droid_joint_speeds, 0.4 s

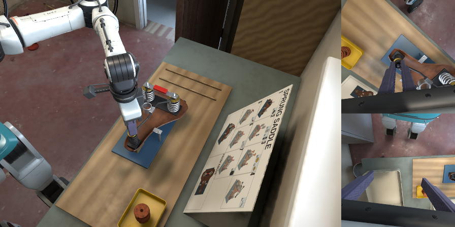R joints 130 14 -91 94 -51 96 -98, 342 -6 389, 0 0 -100, 0 100 0, 128. L joints 65 77 -60 113 87 -98 93, 390 390 163, 1 0 -100, -85 52 0, 14. Torso joints 383. Base. Camera 746 100 870, -34 47 -81, 79 61 2

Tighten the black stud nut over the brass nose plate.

[0.00, 0.00, 0.00, 0.00, 0.00, 0.00, 0.00, 0.00, -0.03, -0.02, 0.05, -0.02, 0.00, -0.03, -2.21, 1.00, -0.001, 0.000, 0.000, 0.000]
